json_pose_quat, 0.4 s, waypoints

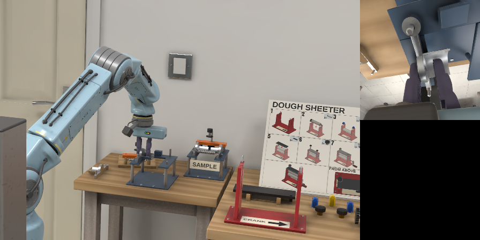R 672 -129 92, 0 1 -100, -1 -100 -1, 18. Camera -1117 -629 604, 96 20 -21, 22 -97 6
{"arm": {"position": [0.672, -0.129, 0.092], "rotation": [0.005, -1.000, 0.006, -0.002], "gripper": 0.018}}

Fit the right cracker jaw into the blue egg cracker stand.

{"arm": {"position": [0.671, -0.121, 0.120], "gripper": 0.023}}
